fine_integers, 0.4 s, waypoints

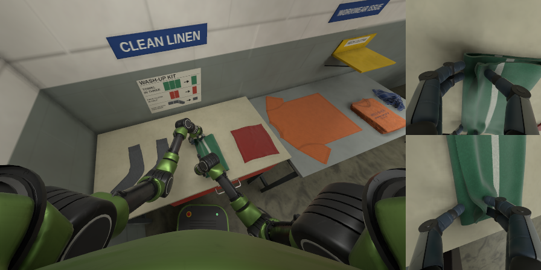R 381 -25 896, 27 -26 -93, 29 -89 34, 35, tips 0 -25 145, 12 27 147, -12 27 146. L 592 50 890, -1 0 -100, 34 -94 0, 35, tips 0 28 145, 12 -23 147, -12 -23 147. Base. Camera 103 1 1746, 53 0 -85, 1 -100 0
38130,-2495,89607,27680,4894,3277,3480,0,-2479,14540,1151,2716,14656,-1152,2704,14596,59246,4953,88989,30938,5354,-96,3454,0,2842,14506,1152,-2295,14661,-1151,-2349,14656,0,0,0

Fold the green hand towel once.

37511,-2648,92966,28027,4829,2970,3341,0,-2458,14528,1151,2689,14652,-1151,2591,14705,58735,4862,92755,30945,5354,-89,3126,0,2474,14539,1152,-2309,14645,-1151,-2342,14634,3,-6,-2
